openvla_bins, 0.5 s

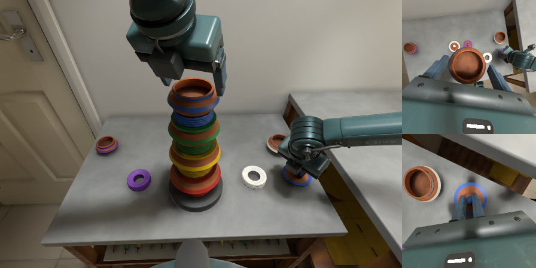R 286 103 572, 33 49 81, 64 52 -57, 15. L -15 -89 344, 18 31 93, 94 23 -26, 91. Base. Camera 493, 0 -74 -67

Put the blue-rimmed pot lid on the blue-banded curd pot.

121 110 111 128 121 122 0 124 107 124 128 136 135 211 128 128 128
